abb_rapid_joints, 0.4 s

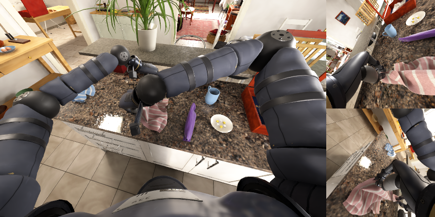R joints 104 17 -98 122 60 -61 42, 413 81 175, 30 -11 -95, 36 93 0, 0, tips 15 37 125, 25 49 125, 7 50 127, -10 43 56, -22 42 51. L joints 79 25 -74 80 91 -57 -27, 613 -2 158, 13 -9 -99, -26 96 -12, 0, tips 14 -35 125, 23 -47 125, 7 -49 126, -10 -43 56, -22 -42 51. Torso joints 753. Base. Head -6 52. Camera 125 -7 547, 62 -6 -78, -10 -100 0
T_ROB_R: MoveAbsJ [103.9,16.7,-98.2,122.1,60.1,-61.1,42.1], vmax, fine, tool0;
T_ROB_R: g_MoveTo 0.0;
T_ROB_R: Set_thumb [15.3,36.6,125.5];
T_ROB_R: Set_index [25.1,49.2,125.4];
T_ROB_R: Set_middle [6.9,49.6,126.8];
T_ROB_R: Set_ring [-9.9,43.4,55.7];
T_ROB_R: Set_little [-21.7,41.5,51.1];
T_ROB_L: MoveAbsJ [79.2,25.4,-73.5,80.2,91.1,-57.4,-27.0], vmax, fine, tool0;
T_ROB_L: g_MoveTo 0.0;
T_ROB_L: Set_thumb [13.8,-35.5,124.6];
T_ROB_L: Set_index [23.0,-47.4,124.8];
T_ROB_L: Set_middle [6.8,-48.5,126.1];
T_ROB_L: Set_ring [-9.8,-43.0,55.8];
T_ROB_L: Set_little [-21.7,-41.7,51.2];
Set_torso [752.7];
Set_base [0.0,0.0,0.0];
Set_head [-5.7,51.7];

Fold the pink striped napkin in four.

T_ROB_R: MoveAbsJ [101.0,12.4,-99.7,117.4,56.7,-60.4,42.7], vmax, fine, tool0;
T_ROB_R: Set_thumb [16.1,51.6,120.8];
T_ROB_R: Set_index [22.3,42.2,122.7];
T_ROB_R: Set_middle [5.7,41.8,122.8];
T_ROB_R: Set_ring [-10.1,43.7,55.5];
T_ROB_R: Set_little [-21.1,40.8,51.9];
T_ROB_L: MoveAbsJ [76.9,27.4,-73.1,79.5,91.2,-56.3,-29.5], vmax, fine, tool0;
T_ROB_L: g_MoveTo 0.2;
T_ROB_L: Set_thumb [16.1,-52.4,119.1];
T_ROB_L: Set_index [22.2,-42.1,122.7];
T_ROB_L: Set_middle [5.4,-40.2,121.7];
T_ROB_L: Set_ring [-10.0,-43.2,55.6];
T_ROB_L: Set_little [-21.1,-40.9,51.8];
